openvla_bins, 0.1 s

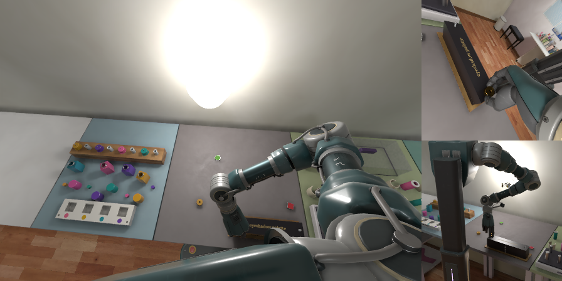R 101 320 666, 1 53 85, 52 73 -45, 20, tips 14 29 124, 24 64 125, 6 63 124, -10 40 60, -21 39 54. Base. Camera 822, 0 -52 -85

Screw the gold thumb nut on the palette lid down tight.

128 128 128 128 149 161 12 128 128 128 128 128 128 128 128 128 128 129 127 128 128 127 128 128 128
